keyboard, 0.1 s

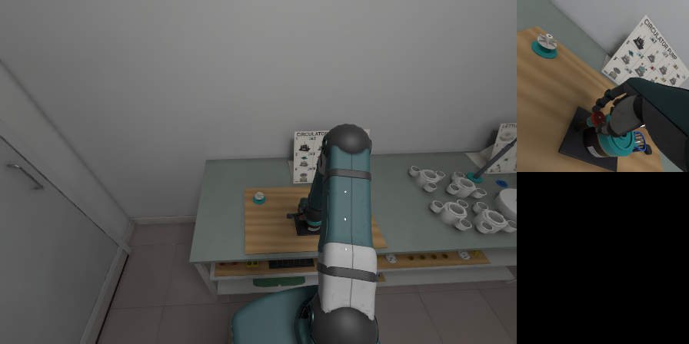R 203 870 542, 0 100 0, 14 0 99, 3, tips 4 33 124, 27 59 126, 6 43 71. Camera 1739, 0 73 68, 100 0 0

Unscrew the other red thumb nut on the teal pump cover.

> x1 thumb -2 -2 0 index 3 2 0
